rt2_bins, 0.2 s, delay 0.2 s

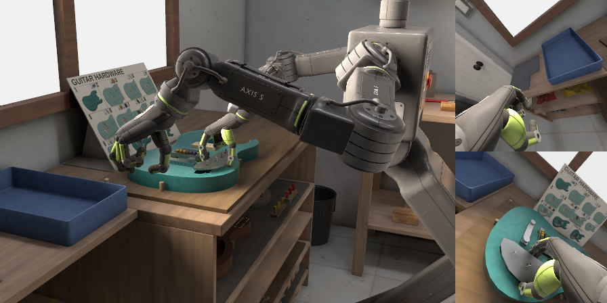R 426 113 70, 0 3 -100, 100 -7 0, 54, tips 15 12 125, 24 82 125, 7 81 125, -10 42 59, -22 40 54. L 363 578 185, 0 0 -100, -92 -39 0, 11, tips 17 -28 106, 17 -65 108, 7 -44 74, -10 -40 66, -21 -39 59. Base. Camera -121 1306 496, 38 -88 -29, -92 -40 1

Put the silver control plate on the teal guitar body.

0 128 128 128 128 128 128 114 128 124 128 128 131 128 128 129 128 128 128 128 128 128 128 128 128 128 128 128 128 225 128 128 128 128 128 128 128 128 128 128 128 128 128 128 128 128 128 128
